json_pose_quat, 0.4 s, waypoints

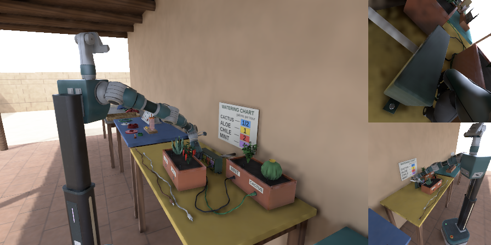R 518 -458 29, 2 13 -99, -72 -68 -10, 1, tips 17 35 106, 18 58 107, 7 45 62, -10 43 56, -22 42 51. Base. Camera -772 -873 626, 91 36 -23, 37 -93 -1
{"arm": {"position": [0.518, -0.458, 0.029], "rotation": [0.062, -0.917, 0.394, 0.015], "gripper": 0.001, "thumb": [0.017, 0.035, 0.106], "index": [0.018, 0.058, 0.107], "middle": [0.007, 0.045, 0.062], "ring": [-0.010, 0.043, 0.056], "little": [-0.022, 0.042, 0.051]}, "base": [0.000, 0.000, 0.000]}

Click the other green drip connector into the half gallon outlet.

{"arm": {"position": [0.515, -0.464, 0.024], "rotation": [0.061, -0.917, 0.393, 0.018], "gripper": 0.000, "thumb": [0.020, 0.050, 0.098], "index": [0.022, 0.044, 0.100], "ring": [-0.010, 0.043, 0.055], "little": [-0.021, 0.041, 0.051]}, "base": [0.000, 0.000, 0.001]}
